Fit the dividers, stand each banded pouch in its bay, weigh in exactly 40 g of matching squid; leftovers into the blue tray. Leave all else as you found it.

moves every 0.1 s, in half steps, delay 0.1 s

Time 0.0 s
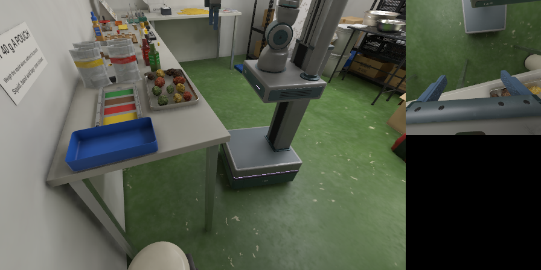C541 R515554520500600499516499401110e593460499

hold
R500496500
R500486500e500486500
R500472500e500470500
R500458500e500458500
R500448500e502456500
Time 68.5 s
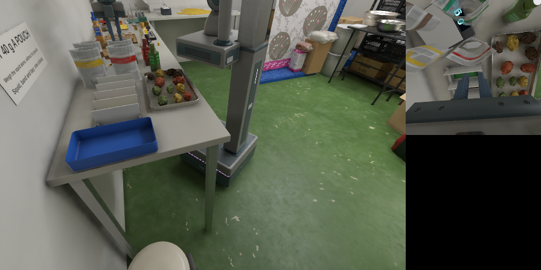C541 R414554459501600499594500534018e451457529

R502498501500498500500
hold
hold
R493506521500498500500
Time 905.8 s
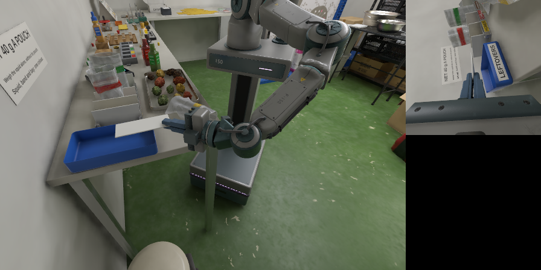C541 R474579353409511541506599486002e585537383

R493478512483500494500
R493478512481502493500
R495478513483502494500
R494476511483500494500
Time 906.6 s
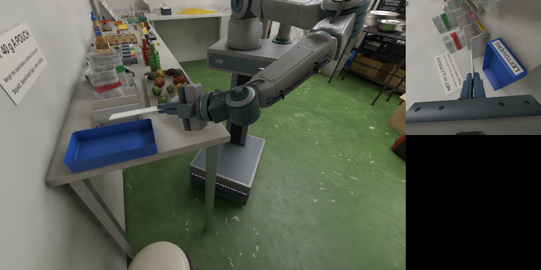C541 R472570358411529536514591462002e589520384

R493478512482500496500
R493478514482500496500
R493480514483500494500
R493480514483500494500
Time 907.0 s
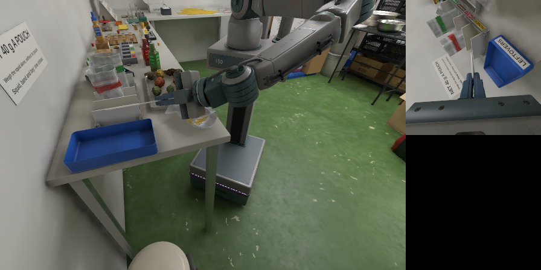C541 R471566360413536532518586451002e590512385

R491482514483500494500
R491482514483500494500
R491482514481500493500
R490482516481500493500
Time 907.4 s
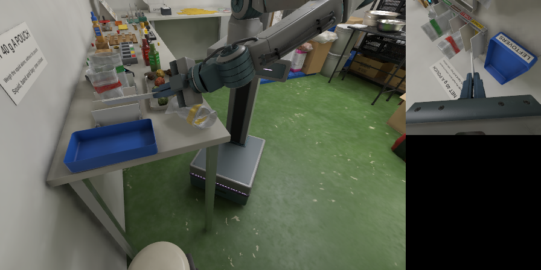C541 R469562363414544527522578441002e590504386

R487480517483500494500
R484480520483500494500
R483478523483500494500
R481478529483500494500
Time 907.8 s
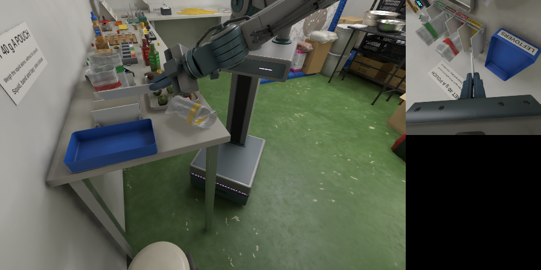C541 R466559367417551521525569432002e588494387

R477478532483500494500
R475480533483500494500
R472480535483500494500
R472482536483500494500
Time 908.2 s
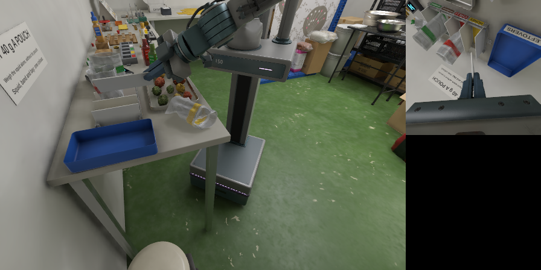C541 R462555372419556515528560425002e584483390

R472484536481500493500
R472486536481500493500
R472486536483500494500
R472486536483500494500
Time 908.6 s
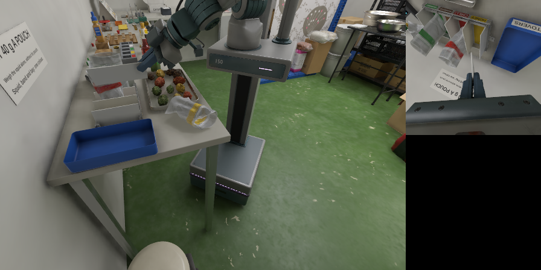C541 R456551381422562507531548418002e576471393

R472486536483500494500
R472486536483500494500
R470484536483500494500
R470484536483500494500
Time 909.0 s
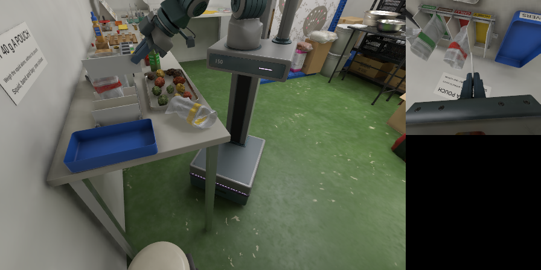C541 R451549387424565500532537413002e566459399

R471484538481500493500
R471486538481500493500
R471486538484500492500
R471488538483500494500
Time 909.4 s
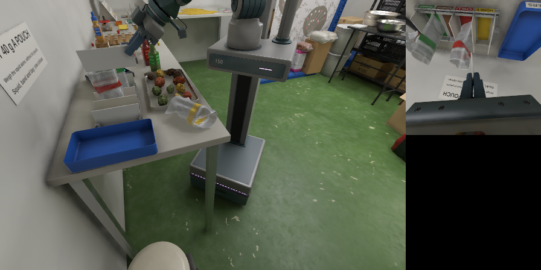C541 R445546395428569491534523409002e552447409

R471490538483500494500
R471492543483500494500
R458492561483500494500
R445494584485500494500e418472585
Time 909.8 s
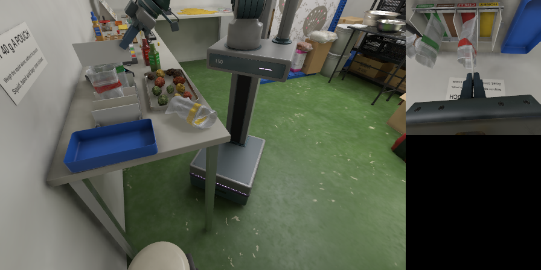C541 R439544403431570482535511407002e538438422

R438500599487500495500e422484572
R442514598491500497500e426498551
R457544576492502497500e422516516
R472574552e420538475
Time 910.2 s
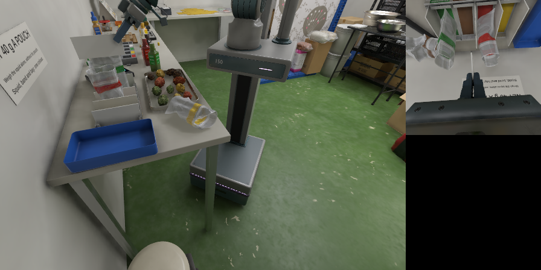C541 R429544420433571476535502406002e522434437

R487590525e427554443
R495590509e435562433
R499584504500500500500e442564438
R499576504e447562446
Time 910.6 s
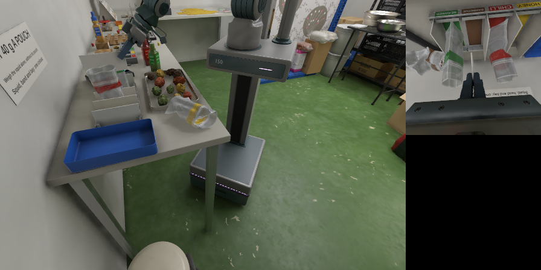C541 R425563427433571476534500406002e507444428

R499568504e456558458
R499558502e464552465
R501536503e478534479
Re490512492
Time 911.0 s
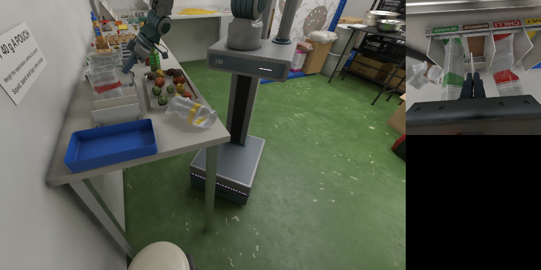C541 R424576427434571476534500406002e498456419

R501500503
hold
R498502499
R498514499
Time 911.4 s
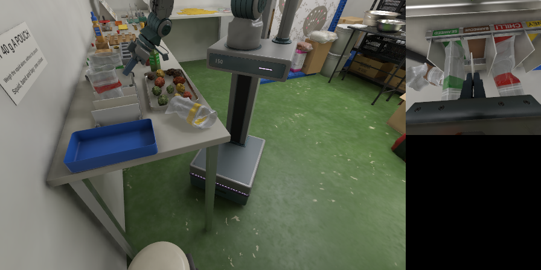C541 R424576428433571476534500406002e497457418

R499528502
R499534502
R500526500
R500514500
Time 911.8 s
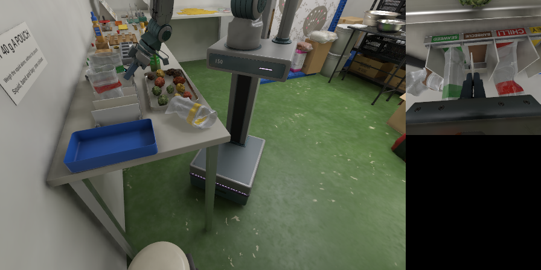C541 R424582428434571476534500406002e494461416

hold
hold
hold
R496510518495500509500
R492520533492500516500
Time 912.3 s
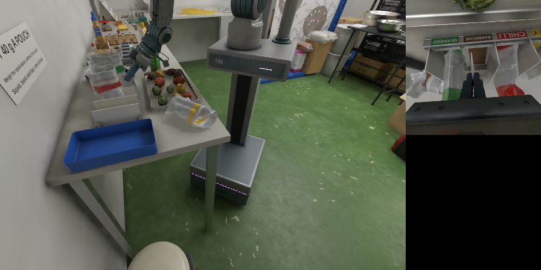C541 R424583428433571476534500406002e493463415

R493518530495500513500e473544488
hold
hold
R500500500
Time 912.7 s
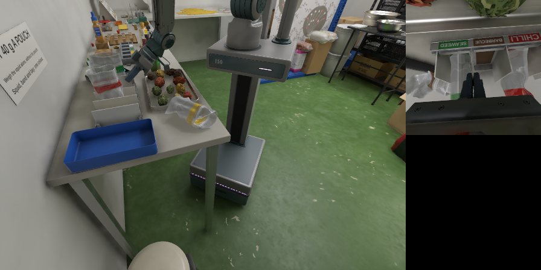C541 R423585432428565474534500406002e488470413

hold
R497506501499500502500
R500512500
R500518500499500502500
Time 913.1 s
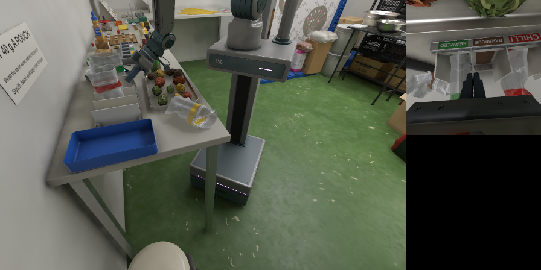C541 R423586432428564474534500406002e488471413

R502518501499500502500
R508518503
R508516503500500500500
R506516502502500494500
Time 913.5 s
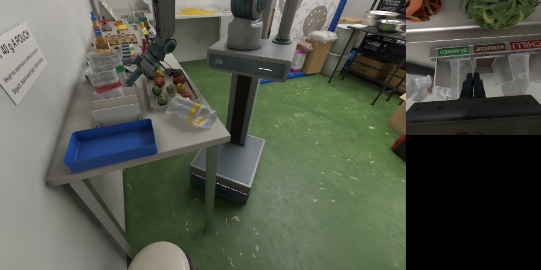C541 R423589433427563473534500406002e486475412

R504516501505500487500
R498516499506500483500
R494518498507500481500
R494518498507500486500
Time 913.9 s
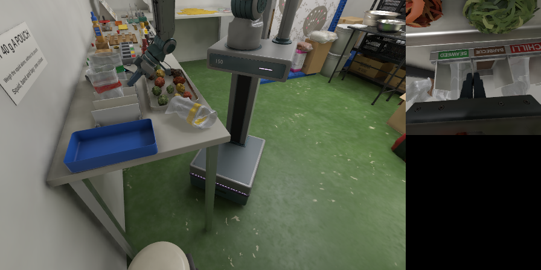C541 R423590433429566474534500406002e485474412

R494516498
hold
R498516499502500494500
R498514499
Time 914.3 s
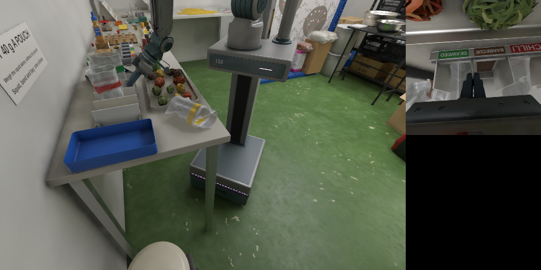C541 R423591432432569475534500406002e486473413

R500512500
R502508501
R504508501
R506508502
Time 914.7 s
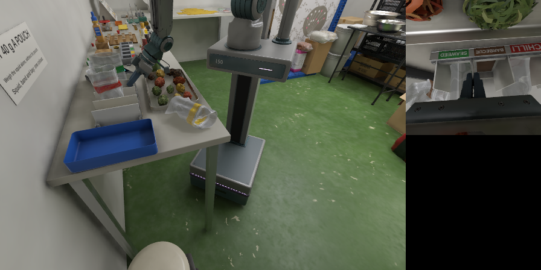C541 R423591432432569475534500406002e486472414

R505508504503500492500
R505510504504500489500
hold
hold
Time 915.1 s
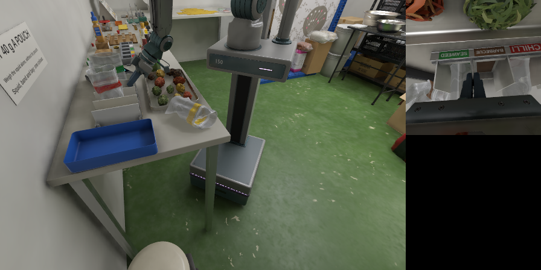C541 R423591432434571475534500406002e486471415

hold
R502500501
R500492500
R502482501
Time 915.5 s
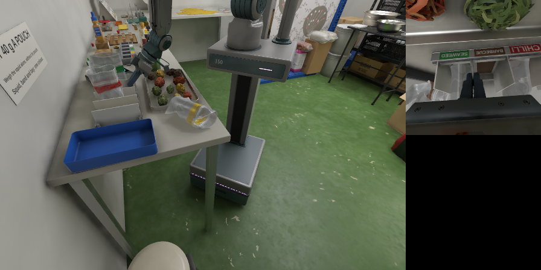C541 R423591433435572476534500406002e486471415

R503478503
R504484501
hold
hold
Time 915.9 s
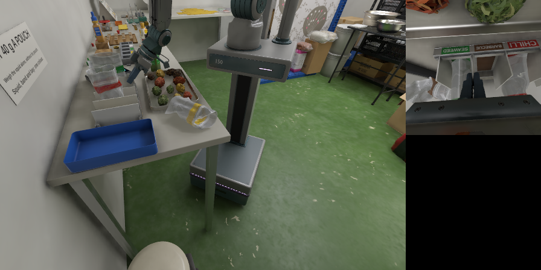C541 R424588433436573477534500406002e488466417

hold
R502506501501500498500
R502514501501500496500
R504514501502500494500
R508510503503500492500
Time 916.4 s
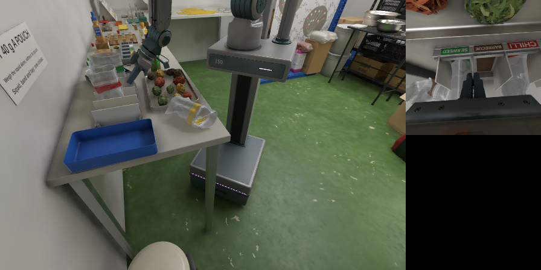C541 R424589433437574477534500406002e487467417

R508506503503500492500
R508508503503500491500
R508510503503500491500
R506510502503500491500
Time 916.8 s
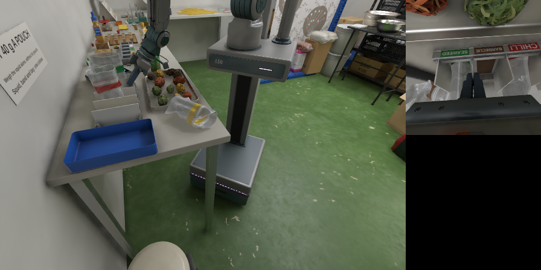C541 R424590433439576477534500406002e487467417

R506514502504502489500
R502514501504502489500
R500514500503500491500
R498512499
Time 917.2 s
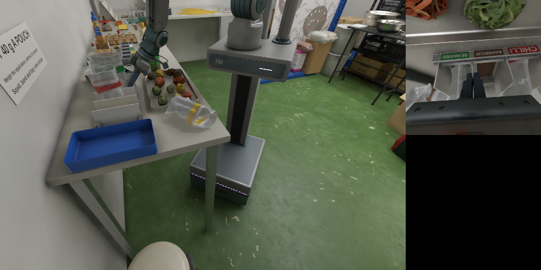C541 R424591433441578479534500406002e486467418

R498514499502500494500
hold
hold
R500504500e503498497
R502494501
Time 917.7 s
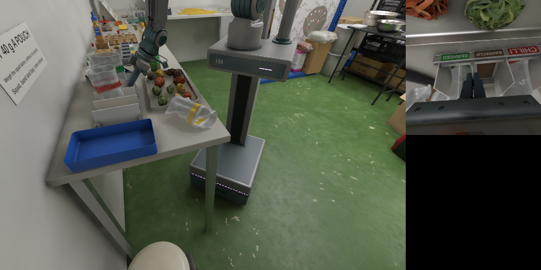C541 R424592433443579479534499406002e486466419

R506482502503500499500
R511474506
R511482506499500502500
hold
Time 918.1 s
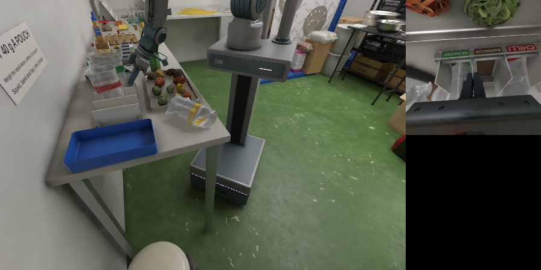C541 R425589433443580479534500406002e488463420

hold
hold
R500506500
R502512501501500498500
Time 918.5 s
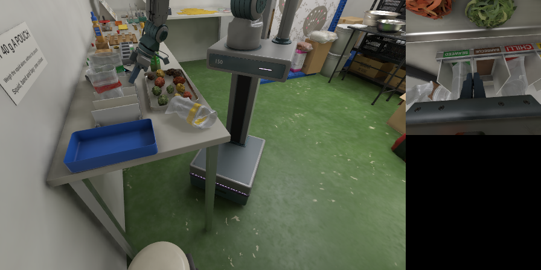C541 R426588433444580479534499406002e489462420

R504512501501500496500
R504508501501500496500
R504504501503500497500
R502504501504500495500
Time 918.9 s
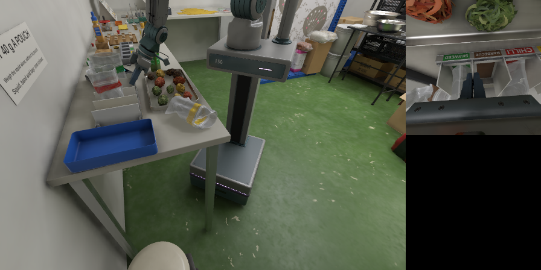C541 R426590433445581479534499406002e488463420

R499502502502500494500
R499502502502500494500
R499504502503500492500
R497506501505500493500
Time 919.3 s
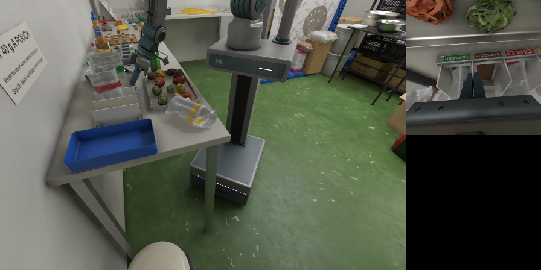C541 R426590433448583480534499406002e487462422

R497508501503500492500
R497506501502500494500
R497504501
R497502501503500499500
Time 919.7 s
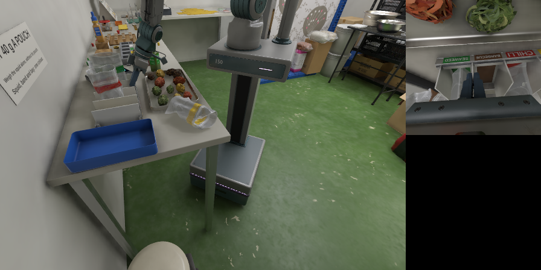C541 R426592433453586482534499406002e486462425

hold
R499500502
R499500502499500502513
hold
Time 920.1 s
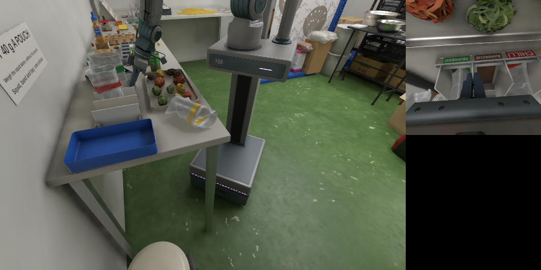C541 R426592433454587482534499406002e486462425

hold
hold
R502498501
R508486503
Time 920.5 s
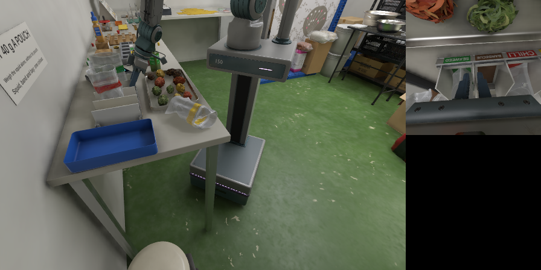C541 R426592433453586482534500406015e486462425

R516470504
R527454501501500498500
R536444496501500496500
R548442475503500491500
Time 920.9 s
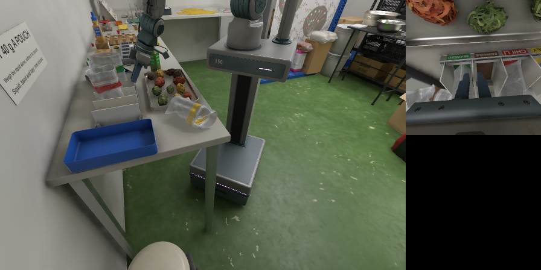C541 R430585434454587483534500406015e489456427

R556444457506500483500
R553452449507500481500
R543462454506500485500
R537470456505500487500
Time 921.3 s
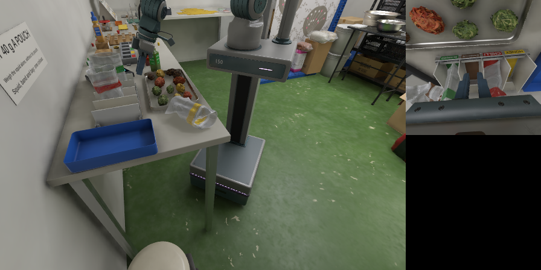C541 R440575426463592486534500406015e500443438

R545470448505498487500
R556468435507492486500
R566474420507484486500
R569484410507480488500
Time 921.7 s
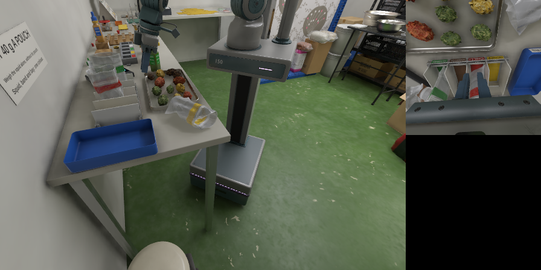C541 R450569415472595490538501407015e501439451

R569492410504478489500
R567494412504478489500
R566494414506478489500
R566494414506478489500
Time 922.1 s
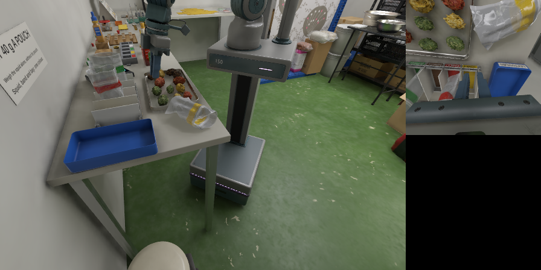C541 R464567397481598490551501414015e502439449

R565496415506478489500e485518471
R562494418506478489500
R555496426505480491500
R550496435503484492500
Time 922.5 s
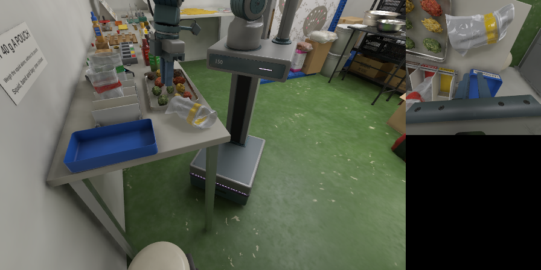C541 R477565380489599492564501423015e500442443

R540496451502488494500
R528496464502490494500
R519498477
R509500488501498498500
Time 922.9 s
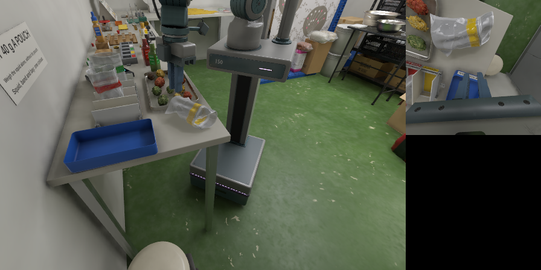C541 R484565371494600494571500429015e499445437

hold
R500500500
hold
R507502498506494500485
R520508497517484500500
